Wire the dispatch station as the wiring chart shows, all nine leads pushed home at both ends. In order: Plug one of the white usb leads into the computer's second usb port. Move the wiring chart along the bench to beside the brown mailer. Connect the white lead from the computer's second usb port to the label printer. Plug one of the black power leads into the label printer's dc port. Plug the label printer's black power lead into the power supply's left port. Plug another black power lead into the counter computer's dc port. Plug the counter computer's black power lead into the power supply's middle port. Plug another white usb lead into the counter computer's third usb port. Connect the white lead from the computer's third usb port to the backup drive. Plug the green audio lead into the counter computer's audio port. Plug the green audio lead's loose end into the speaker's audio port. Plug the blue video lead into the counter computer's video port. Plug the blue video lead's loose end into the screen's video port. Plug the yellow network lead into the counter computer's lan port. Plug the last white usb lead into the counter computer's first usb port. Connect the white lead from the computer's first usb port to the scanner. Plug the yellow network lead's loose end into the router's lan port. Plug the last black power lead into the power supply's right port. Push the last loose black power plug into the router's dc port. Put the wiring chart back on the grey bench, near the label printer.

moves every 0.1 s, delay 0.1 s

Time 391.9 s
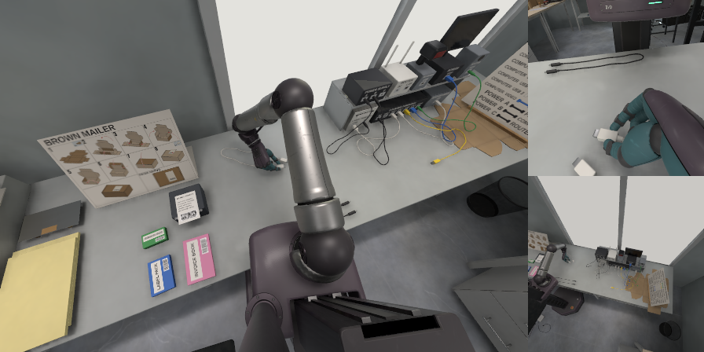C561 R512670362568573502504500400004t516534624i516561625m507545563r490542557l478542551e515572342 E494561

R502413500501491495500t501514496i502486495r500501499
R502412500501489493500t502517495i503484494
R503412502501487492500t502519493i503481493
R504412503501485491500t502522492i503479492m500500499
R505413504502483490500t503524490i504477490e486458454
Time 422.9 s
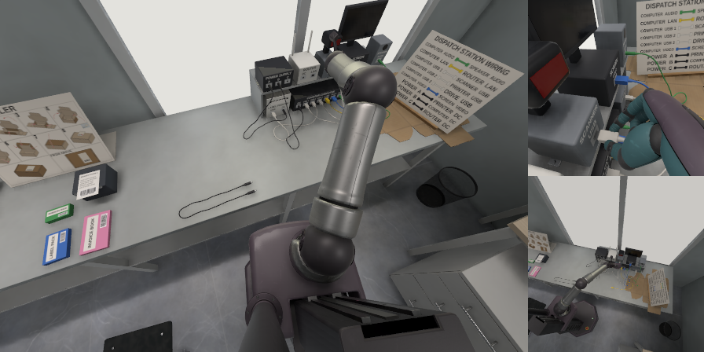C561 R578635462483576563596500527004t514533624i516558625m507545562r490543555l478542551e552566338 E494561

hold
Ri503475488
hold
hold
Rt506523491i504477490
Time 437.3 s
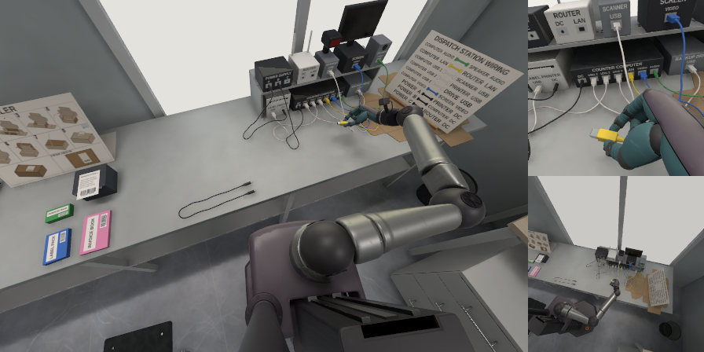C561 R586655409434575508514501599003t515533624i516558625m507545563r490543556l478541551e615606289 E494561

R470475526501537500500t503524490i505476489e467394522
R472478523501534500500t503524491i503476489e447386535
R475480520501529500500e426386545
R479482517501526500500t505523491
R482481517501524500500
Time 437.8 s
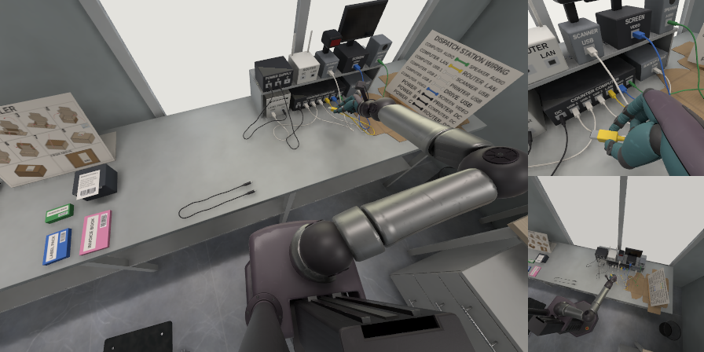C561 R576647420445575535555502583002t514534624i516557625m507545563r489543556l478541551e596566301 E494561

R485478517502524500500
R486476517502524500500
R486476517502524499500
R485477519501524499500
R483479521501524499500
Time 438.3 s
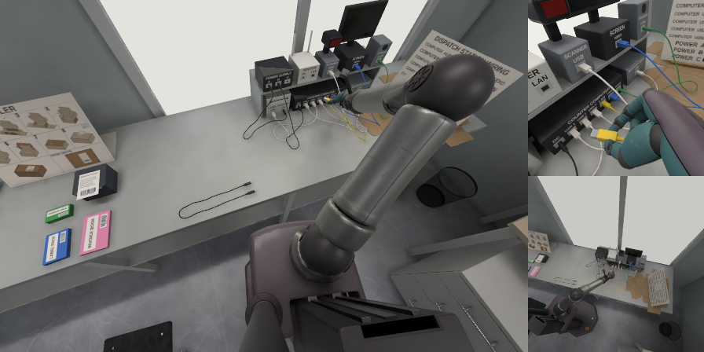C561 R570641427459575552580501560002t515534624i516557625m507545563r489543556l478541551e554545318 E494561

R482480522501524499500
R478483530501523499500
R473487541500522499500
R471493547500517499500
R474500546
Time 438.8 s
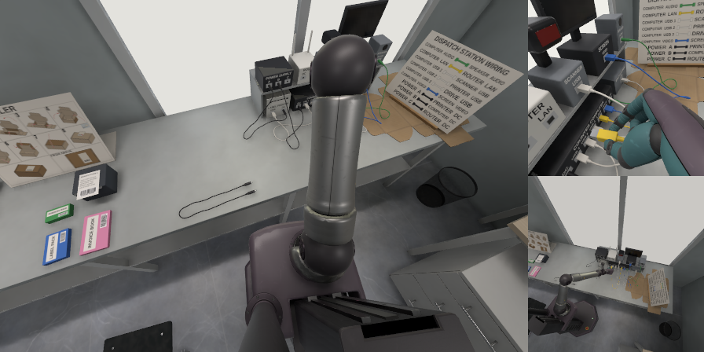C561 R564635438475574562593501537002t515534624i516557625m507545563r489543556l478541551e519551328 E494561

R481504533t505523491i504478490
R490504519500502500500t504516495i502485494m500501499l500501499
Rt503510497i501490497
hold
hold
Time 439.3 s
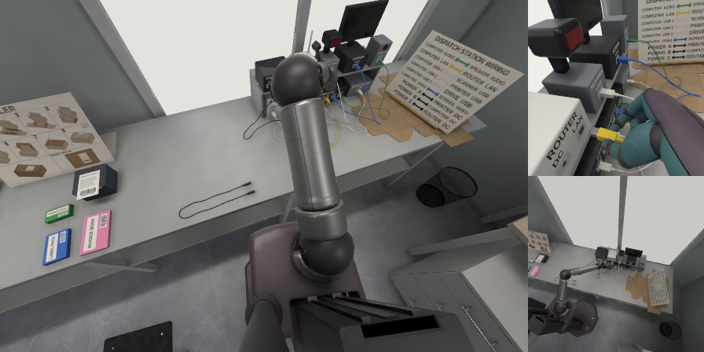C561 R558636448479574563595500531004t517533624i516558626m507545562r489543556l478542551e512558333 E494561

Ri502489496
hold
hold
hold
R502500499
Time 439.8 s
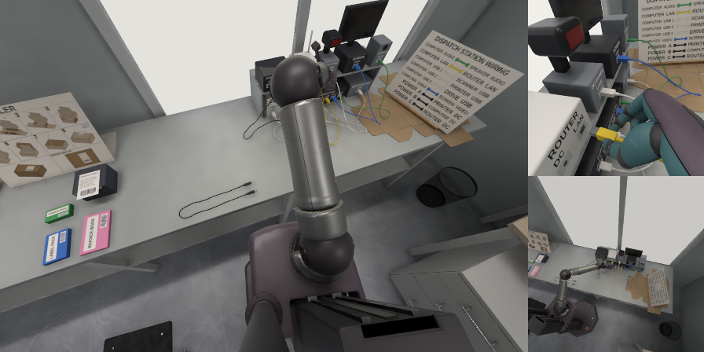C561 R558636449479574563595500531004t518533624i516558626m507546562r489544556l478542550e512559333 E494561

R503500499
Rt500510497m500500501
hold
hold
R497498502498500496500
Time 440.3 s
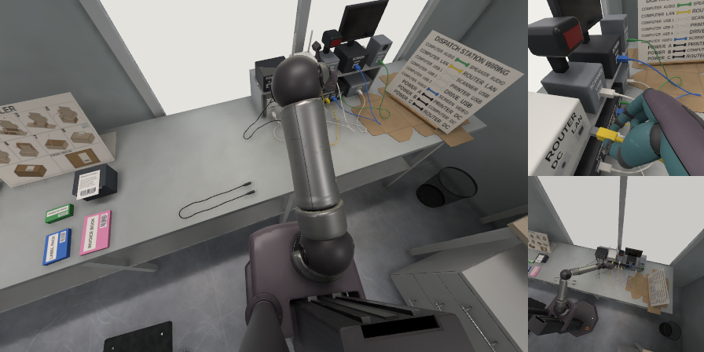C561 R559636449479575563595500531004t517533624i516558626m507545563r489544556l478542550e513559333 E494561

R495497506496500493500
R493498509496500492500
R494498509496501493500
R495499508
R497499507499501499500t499510497i502488496
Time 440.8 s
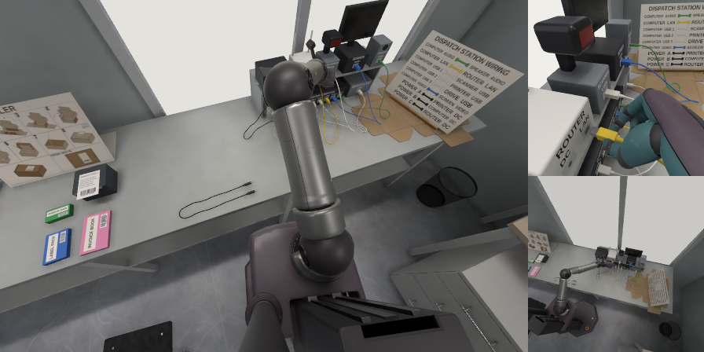C561 R557636451486579560595494530004t517533624i516558626m507545563r489544556l478542550e508563335 E494561

R499499506499502503500
R501499505499503506500
R501499502498503506500
R501499501499502504500
hold
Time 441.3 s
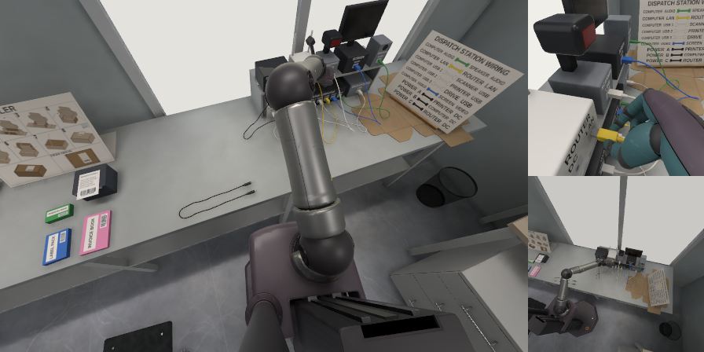C561 R557636453484579559596499527004t515533624i516558626m507545563r489544556l478542550e510563336 E494561

hold
hold
R498500502t502514495i502485494
R497500503t503519494i503480492
R497500503t503522492i504477490
Rt504526490i505474488
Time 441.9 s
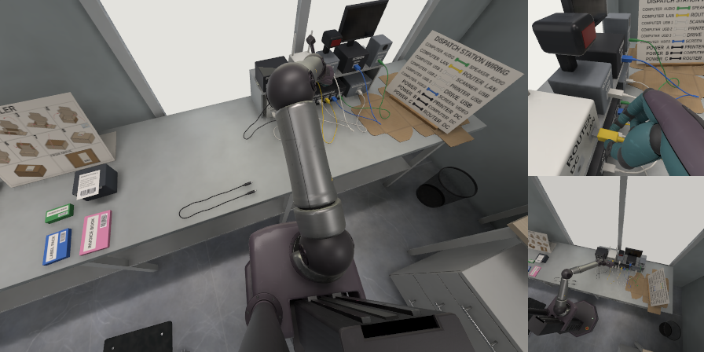C561 R556636454484579559596500527003t515534624i516558625m507545563r489544556l478542550e510564336 E494561

Rt505528487i506471485
Rt505531485i506468482
Rt506532484i507466481
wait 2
R498499503
R497499504
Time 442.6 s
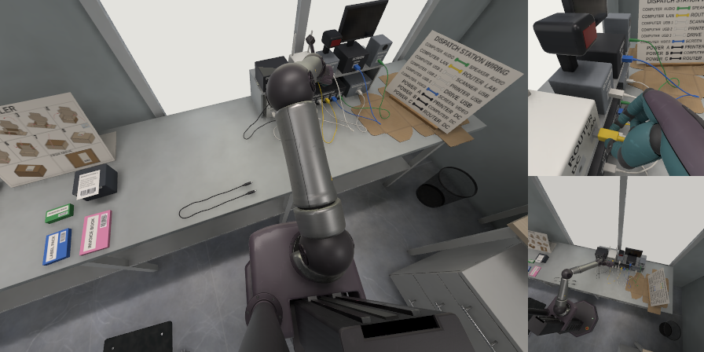C561 R556636454484579559596500527002t515535623i516558625m507546563r489544556l478542550e510564337 E494561

R495500506
R494500506
R493500508
R493499509
R493499509
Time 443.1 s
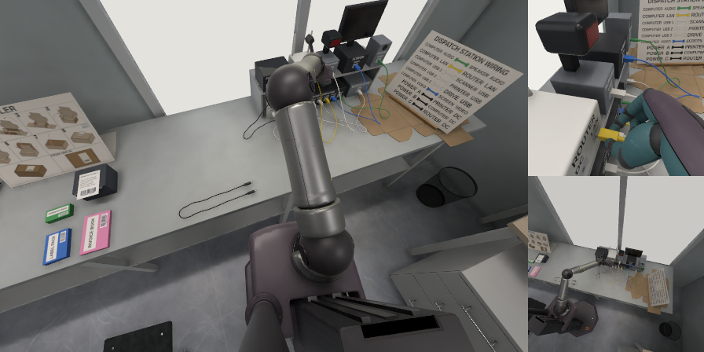C561 R556636456484579559596500527002t514535623i516558625m507546563r489544556l478542550e510566338 E494561

hold
hold
hold
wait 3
R500500500
R504500496
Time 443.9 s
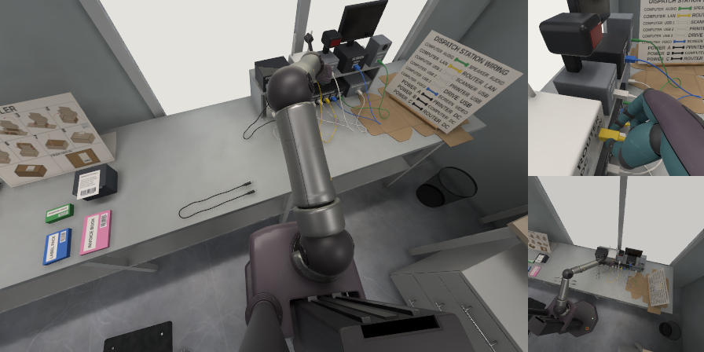C561 R555636457484579559596500526001t514536623i516558625m507546563r489544556l478542550e510566338 E494561

R505500495
hold
hold
Rt506528487i506469484
Rt506532485i507466481
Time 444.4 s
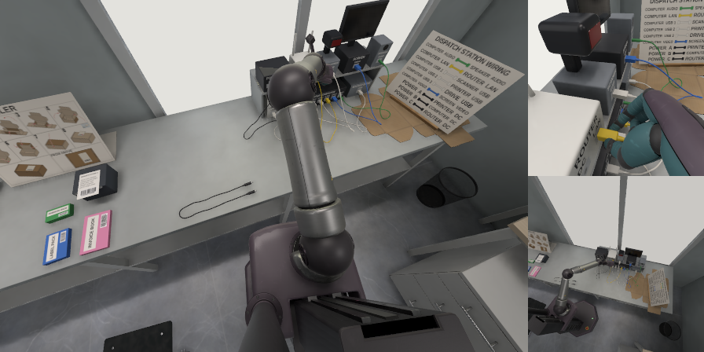C561 R556636455483579559596500528002t516535623i516558625m507546563r489544556l478542550e511565337 E494561

hold
Rt504525489i505474487
Rt501509497i501491497
Rt500499500i500501500
Rt500497500i500503500
Rt500496500i500505500
Rt499495500i499507500m500498503r500498503l500500503
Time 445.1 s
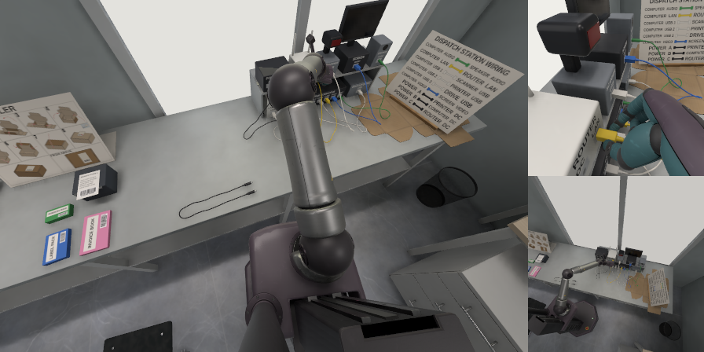C561 R556636455483579559596500527007t516531624i516560625m507546563r489544556l478542550e511565337 E494561

Rt499495500i499505500m500499504r500499503l500498503
Rt499498501m500500506r500499505l501498504
R501497498m500500504r500499503l501498505
R504488489t500501500m500498505r501497504
R506478476500501500500t500501500m500498504r501498504l500500503
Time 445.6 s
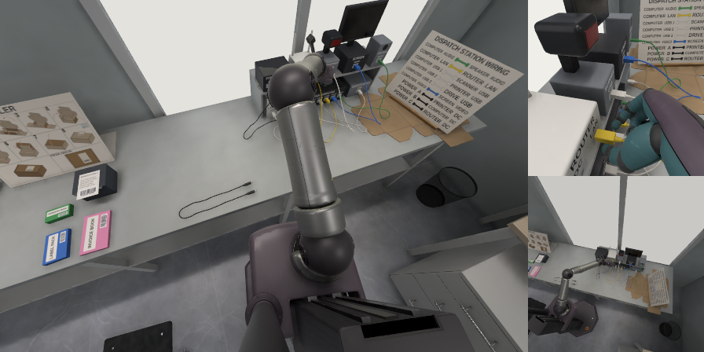C561 R557635455484579559596500527013t515527625i515566625m507544570r490541562l478540557e511564336 E494561

R499475457499506500500r500499504
R491478445498510500500m500500502r500500502l501500501
R487486453498509499500r500501502l501499502
R491492469498506499500m499501501l501499501
Rm499501501
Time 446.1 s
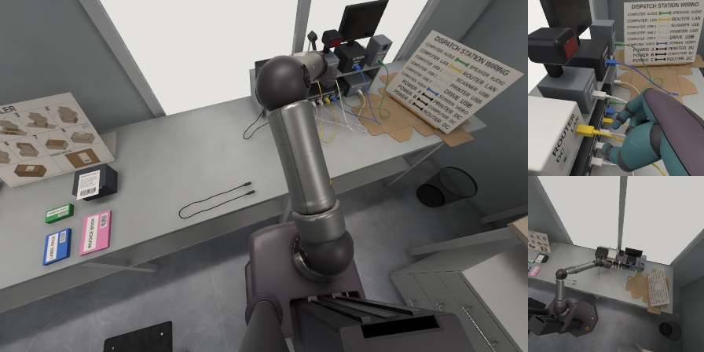C561 R555628440489580559598500519012t515528625i515566625m507542573r490540566l479539559e502555326 E494561

hold
hold
hold
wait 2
Rt500499500i500501500
Rt499491502i499511502
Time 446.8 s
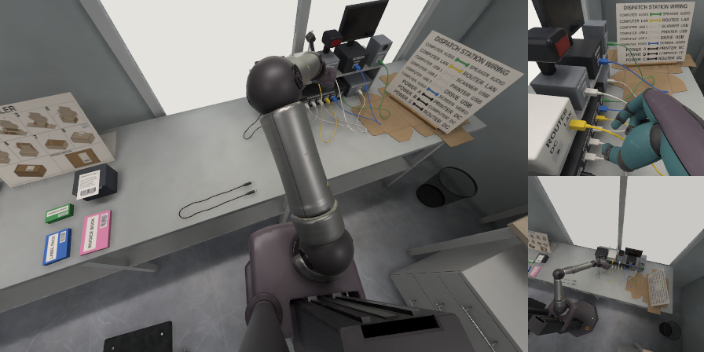C561 R555628438490581558598499518012t515528625i515566625m506543574r490540566l479539559e501555325 E494561

Rt499477502i499525502
Rt500467499i500533499
Rt501470497i501527496
Rt501481496i501515496
hold
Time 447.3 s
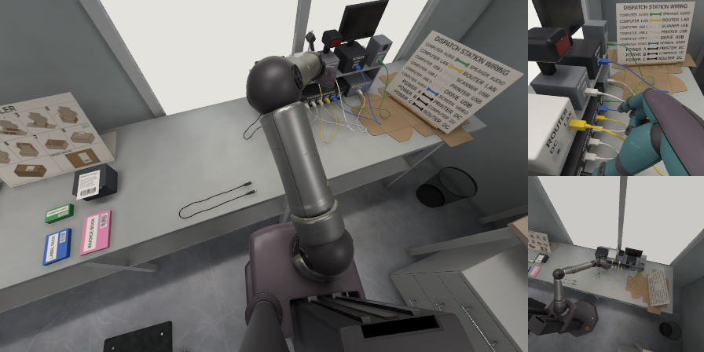C561 R555628438490581558598499518067t515490624i515602625m506543574r490540566l479539559e501555325 E494561

hold
hold
hold
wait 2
R486505480499507500500t500513502i500493501
R470511460497514500500t500517499i500488500
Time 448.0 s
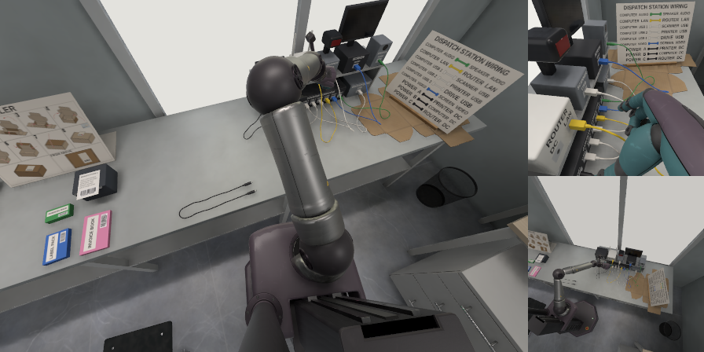C561 R555628438490581558598499518069t515488623i515602625m506543574r490540566l479539559e500555325 E494561

R456516443496520500500t500517496
R451518436495523500500t500513489
R451520434495524500500t500512485i499493488
R452521434495525500500t501512487i501489482
R452522434494525501500t501513492i501490484
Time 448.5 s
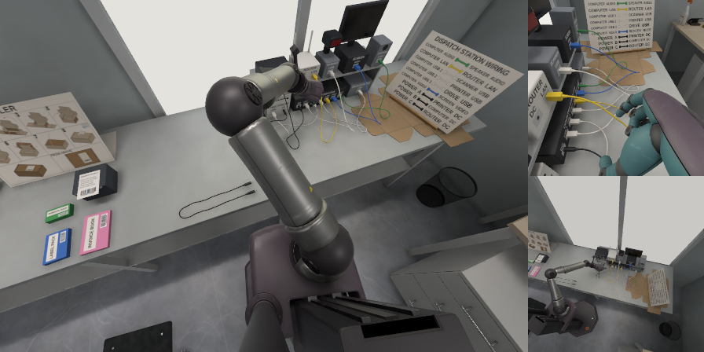C561 R539635418504584555600500493034t516514611i515584620m506543574r490540566l479539559e478560311 E494561

R452522434494525501500t501512497i501491492
R452522433494525502500t501510500i501489499e470511466
R452522433494525502500t501506500i502488500e475510468
R452522433494525502500t499496499i500499499
R452522434494524502500t500503498i501495497m500500498r500500498l500500498
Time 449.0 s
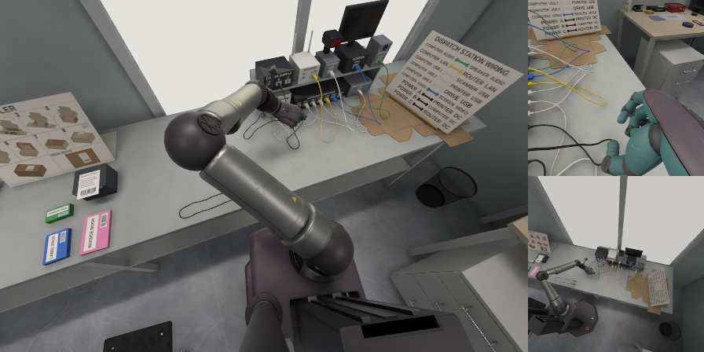C561 R521643393518587545592501461011t517529606i517567608m506543574r490540566l479539559e466564298 E494561

R452522434494524503500t500498500i500497500m500500501r499500500l500500501
R452523434494524503500t500501501i500496501l500500501
R452523434495525504500t500500501i500500501m500500501r500500501l500500501
R452523434495525504500t501508497i501493497m500501498r500500498l500500499
R452522434495525505500t500502500i500499500m500501500r501500500l501500500
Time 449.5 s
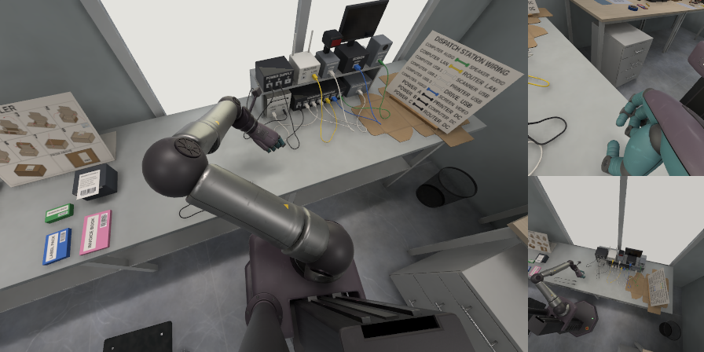C561 R502653365528591531573501432009t517530606i518564607m506543573r490540566l479539559e460567288 E494561

R452523433495524505500t501504498i501494498m500500499r500500499l500500499e485514474
R453524434495524505500t500497502i500502502m500500502r500500501l500500501e479525468
R454527435496524505500t500498501e476534465
R457532440496522505500e478536468
R462538447497520505500e483532476
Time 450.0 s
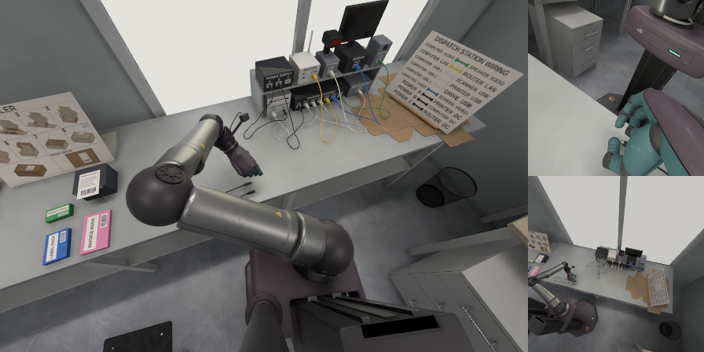C561 R486661343530594519552500414008t518531606i518563608m506543574r490540566l478539560e453575276 E494561

R474541462498514504500i499501500
R485540477
R494530490
hold
hold
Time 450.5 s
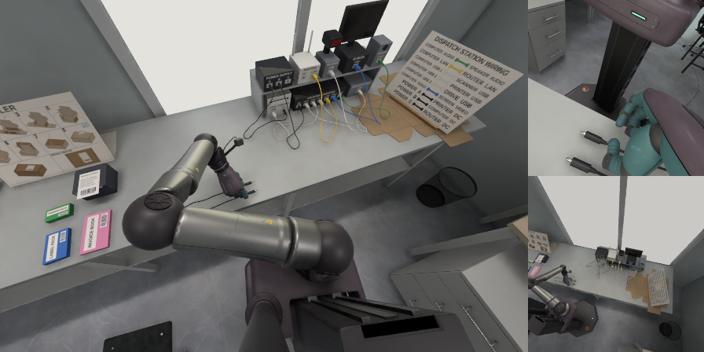C561 R477675331529595512538500408009t518530606i518564608m506544575r490540566l478539560e450583274 E494561

hold
hold
R501500499
R501501499
R503507499
R505514500
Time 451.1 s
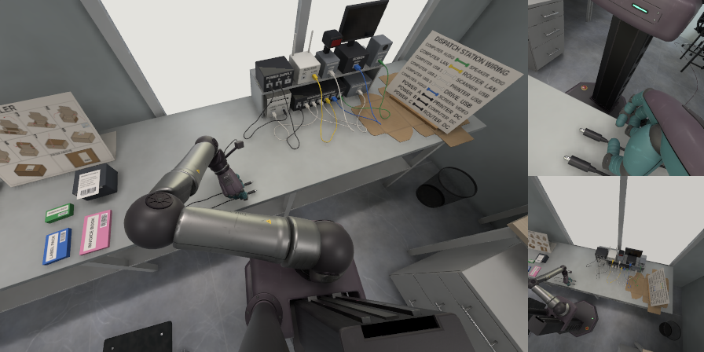C561 R477677331529595512538500408009t518530606i518564608m506544575r490540566l478539560e450584274 E494561

R506520500
R506523500
R506523500
R507522501
R510516502
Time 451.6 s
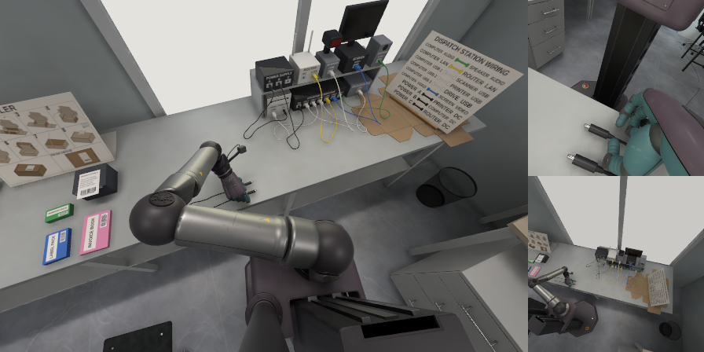C561 R479685331529595512538500408009t518530606i518564608m506544575r490540566l478539560e448589276 E494561

R512510504
R511504504
hold
R504500500
hold
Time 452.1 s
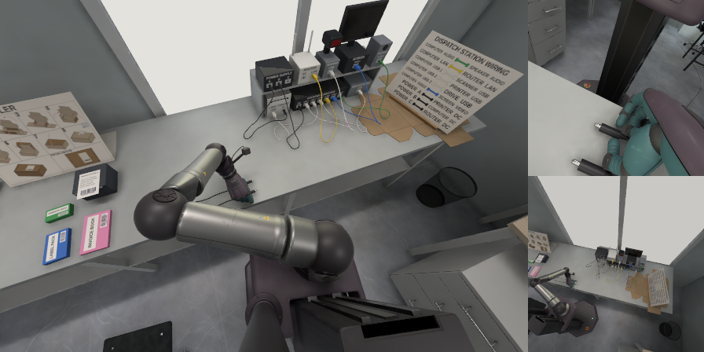C561 R482687332529595512538500408009t518530606i518564608m506544575r490540566l478539560e448590279 E494561

hold
hold
hold
hold
R501501500t500505500i501495500
hold
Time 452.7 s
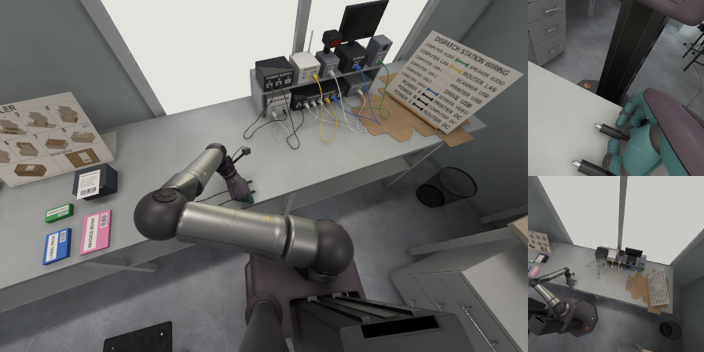C561 R482687332529595512538500408008t518531606i518563608m506544575r490540566l478539560e448590278 E494561

hold
Ri500495500
R501500499i500495500
Rt500497500i500499500
R501501499t500500499i500499499m500500499r500500499l501500499
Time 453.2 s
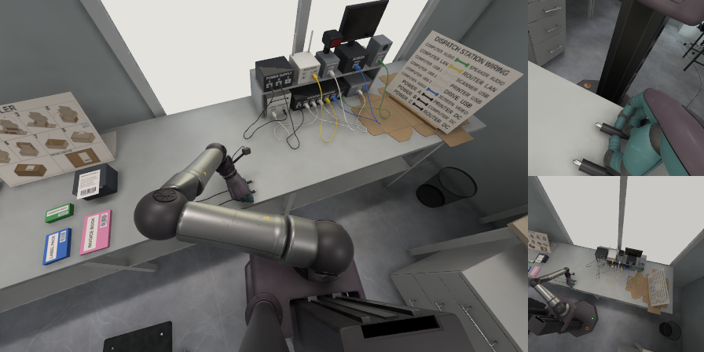C561 R482687332529595512538500408002t518534606i518558608m506544574r490540566l478539560e448590279 E494561

Rt501504498i501497498m500500497r500500497l501500497
Rt501505498i501496498
Rt500505498i501495498m500500497r500500497l501500497
R501500500t500506498m500500497r500500497l501500497
Rm500500497
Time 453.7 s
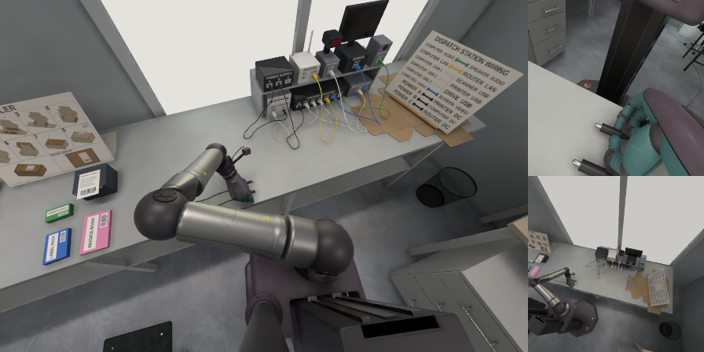C561 R482688332529595512538500408001t518535605i519557607m506544571r490540563l479539556e448590279 E494561

Ri500495498m500500497r500500497l500500498
Rm500500497r500500497l500500498
hold
R501491499t501509496i502491496m500500497r500501498l500501498
R501476499t501513494i502488494m500500497
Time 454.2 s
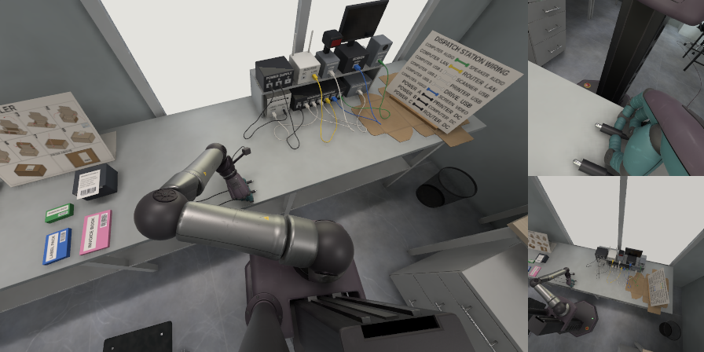C561 R482688332529595512538500408000t518535605i519557607m506544566r490540559l479539553e448590279 E494561

R504456503500497500500t501511494i502490494
R510439508501493501500t501508497i499493497m500501498r499501499l500501499
R520434519502486502500t502506497i497495498
R532437531504479503500t502507497r500501499l500501499e515462491
R543447542505472503500t502509496i502492496r500501499
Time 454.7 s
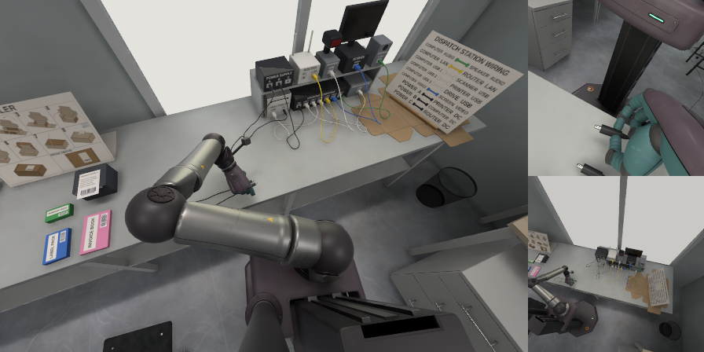C561 R485670336526595516546502411000t517535606i519556608m506545563r490541557l478541551e453577275 E494561

R550458550505466504500t502510495i502491495
R555465554505463505500t502511494i502490494r500501499
R557470557505461505500t502512493i502488493
R558472558505461506500t502514492i502487492
R559473559505460506500i502488492
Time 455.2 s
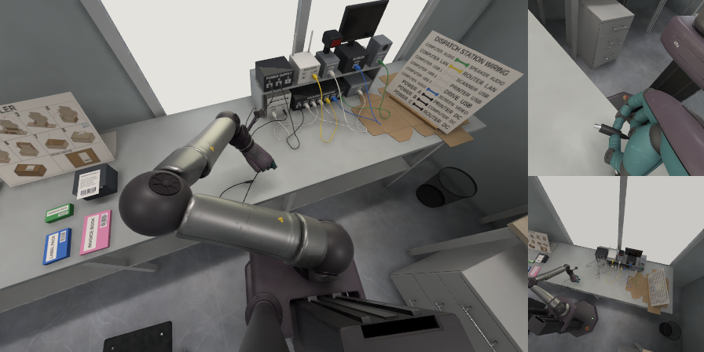C561 R505654358507595530582512444000t518536606i518556608m506545563r490543556l478541551e460564278 E494561

R559473559504460507500
R559473560503460507500
R559473560503460508500
R558474562502460508500
R555474566502462508500
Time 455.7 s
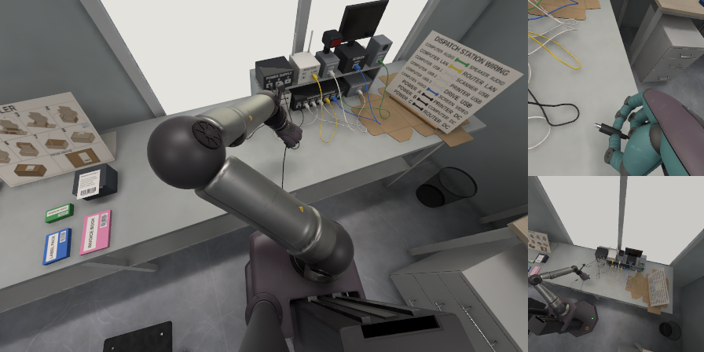C561 R525644381480593529597523492000t518536606i520556608m506545563r490543556l478541551e479547293 E494561

R550475570501464507500
R537479575501469506500
R519485580501477504500
R501494581501486503500
R487502580
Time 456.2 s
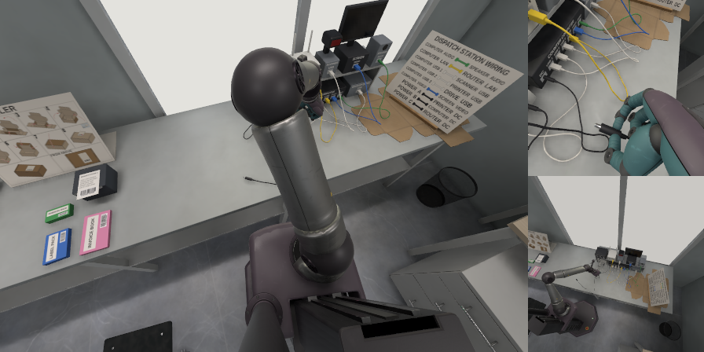C561 R537638405465592519592530527000t518536606i520556608m506545563r490543556l478541551e501545314 E494561

R480508572
R480510560
R485509542
R491506524
hold
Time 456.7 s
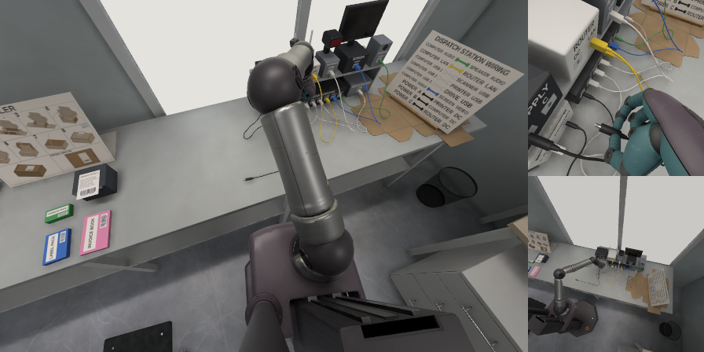C561 R531640429463591517590531530000t518536606i520556608m506545563r490543556l478541551e502558328 E494561

Rt502510495i500491495
Rt501506497i499494497
hold
Rt501506497
Ri501494497
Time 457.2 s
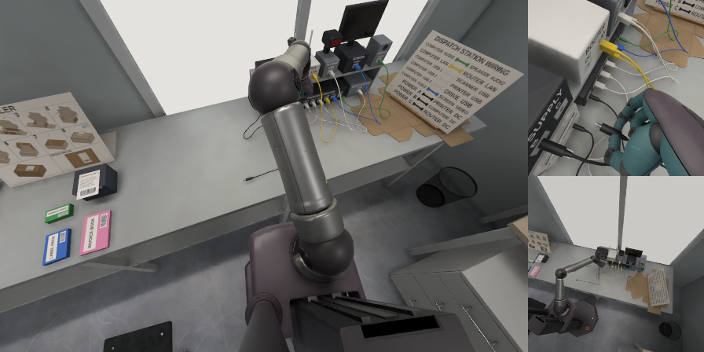C561 R530641431463591518590531530000t518535606i518556608m506545563r490543556l478541551e502559329 E494561

hold
R500499502
R498499507
R496498514500499500500
R494499518
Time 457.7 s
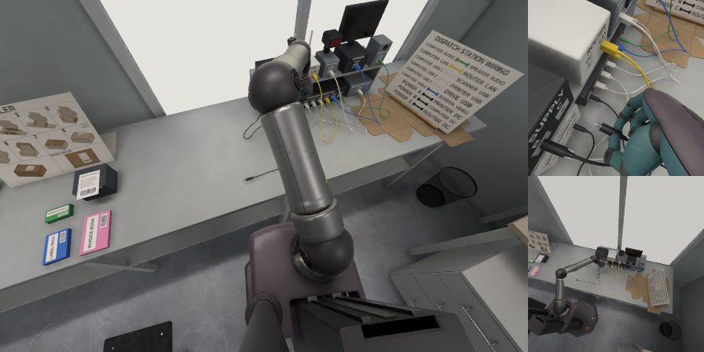C561 R529640433463591518590531530000t519535606i518556608m506545563r490543556l478541551e502560330 E494561

R494498520
R493498520
R494498518
R495499515
R497499512
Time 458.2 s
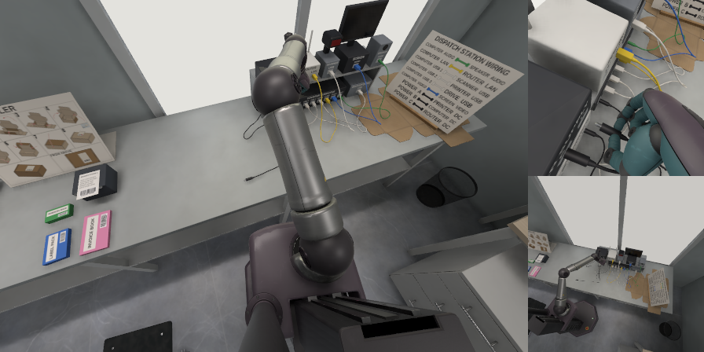C561 R527640440463591517590531531000t519535606i518556608m506545563r490543556l478541551e503566335 E494561

R497499509
R498498507
R499497505
R500497503
Rt501507497i502493495
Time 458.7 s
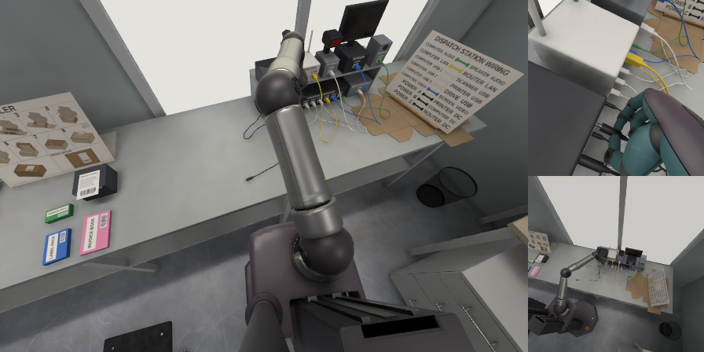C561 R525640443463591517590531531000t518535606i518556608m506545563r490543556l478541551e504568337 E494561

Rt501509496i502491494
Rt502510495i502490493
Rt502511494i502489493
Rt503513493i503488492
Ri503487492
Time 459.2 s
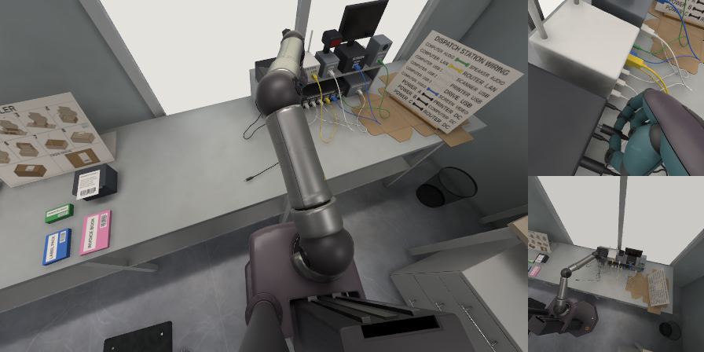C561 R525640444463591517590531531000t518536606i519556608m506545563r490543556l478541551e505569337 E494561

R498499502t503519489i504483488
R497498504t503520488i504482487
R495498506t503521488i504481487
R494498507i505481486
R493498508
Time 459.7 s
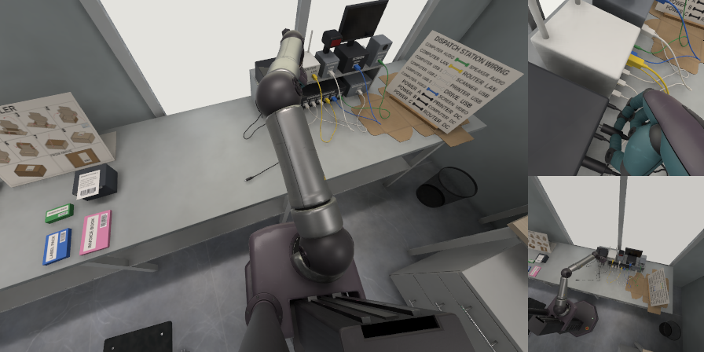C561 R525640445463591517590531531000t517537606i519557608m506545563r490543556l478541551e505570338 E494561

R493498510
R493498510
hold
hold
hold
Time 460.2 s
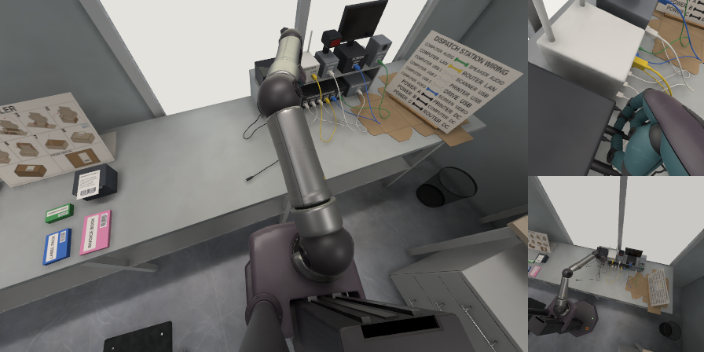C561 R524640447463591517590531530000t515537606i518557608m506545563r490543556l478541551e505572340 E494561

hold
R500498500501499500500
R503499495
R504499494
hold
hold
